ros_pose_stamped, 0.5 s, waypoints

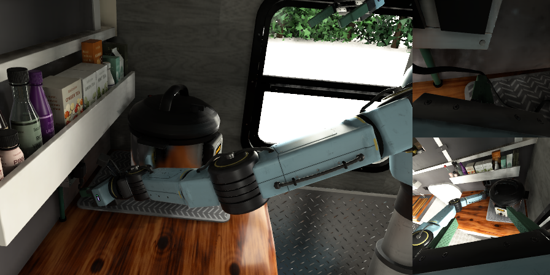R 306 82 514, 29 79 -54, 90 -42 -11, 110. L 632 585 32, 82 36 -44, 39 -92 -1, 0. Camera -148 897 563, 66 -64 -40, -67 -74 8
right_pose: {position: {x: 0.3056, y: 0.0820, z: 0.5144}, orientation: {x: -0.754, y: -0.452, z: -0.374, w: 0.297}}
right_gripper: {position: 0.1100}
left_pose: {position: {x: 0.6324, y: 0.5853, z: 0.0323}, orientation: {x: -0.831, y: -0.168, z: -0.518, w: 0.110}}
left_gripper: {position: 0.0000}

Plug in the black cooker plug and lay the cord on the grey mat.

right_pose: {position: {x: 0.3072, y: 0.0823, z: 0.5141}, orientation: {x: -0.754, y: -0.451, z: -0.373, w: 0.298}}
left_pose: {position: {x: 0.6113, y: 0.5732, z: 0.0427}, orientation: {x: -0.835, y: -0.167, z: -0.513, w: 0.106}}
left_gripper: {position: 0.0150}
